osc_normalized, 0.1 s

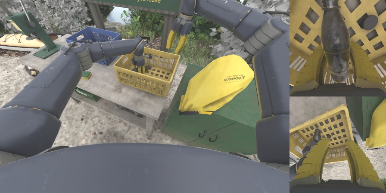R 695 -162 1126, -7 14 -99, -74 -67 -5, 46. L 707 70 912, 4 3 -100, -85 -52 -5, 57. Camera 91 2 1473, 56 2 -83, 3 -100 0

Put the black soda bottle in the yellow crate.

[0.000, 0.000, 0.000, 0.000, 0.000, 0.000, 0.17, 0.000, 0.000, 0.000, 0.000, 0.000, 0.000, 0.05]
